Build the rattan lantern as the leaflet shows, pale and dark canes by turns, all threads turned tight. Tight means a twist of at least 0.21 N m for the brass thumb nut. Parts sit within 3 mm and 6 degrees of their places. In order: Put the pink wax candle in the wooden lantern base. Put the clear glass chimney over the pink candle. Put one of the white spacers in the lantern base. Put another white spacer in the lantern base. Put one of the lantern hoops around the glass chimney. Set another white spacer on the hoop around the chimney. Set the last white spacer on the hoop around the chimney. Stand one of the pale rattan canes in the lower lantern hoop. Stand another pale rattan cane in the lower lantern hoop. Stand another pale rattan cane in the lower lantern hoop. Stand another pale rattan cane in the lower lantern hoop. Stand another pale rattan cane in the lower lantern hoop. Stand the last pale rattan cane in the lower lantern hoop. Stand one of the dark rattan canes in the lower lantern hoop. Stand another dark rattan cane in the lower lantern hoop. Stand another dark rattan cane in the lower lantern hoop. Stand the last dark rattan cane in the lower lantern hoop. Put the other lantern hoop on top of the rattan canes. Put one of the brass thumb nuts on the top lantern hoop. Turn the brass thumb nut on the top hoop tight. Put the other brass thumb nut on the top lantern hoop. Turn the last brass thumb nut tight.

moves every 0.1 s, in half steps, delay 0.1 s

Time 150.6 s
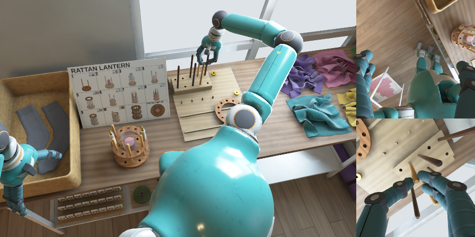C559 R543740472483599496408486536007t500489646i512511647m488517647e601664421 L423668302500600500540500592126t500575645i512426647m488426647e420645235

Rt500506497i500494498
Rt500507497i500493497
Rt500507497i500492497
hold
R500496500
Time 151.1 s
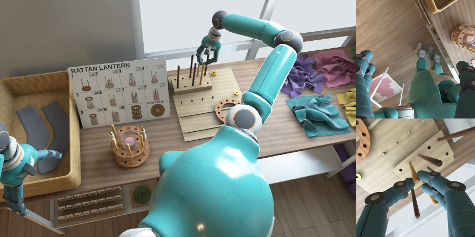C559 R543740472483599496408486536005t500491645i512510647m488517647e601664421 L423668302500600500540500592126t500575645i512426647m488426647e420645235

R500468500
R500436500
R500412500
R500400500
R498392500500498500500
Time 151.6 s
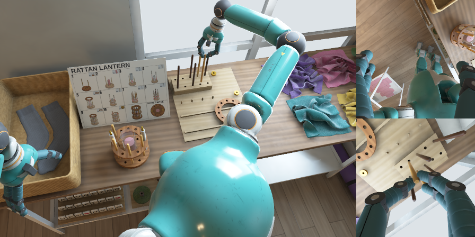C559 R543725471483599496408486536005t500491645i512510648m488517647e603663420 L423668302500600500540500592126t500575645i512426647m488426647e420645235

R500394500
R500396500500498498500
R496396500
R489400491
R476410478500498500500
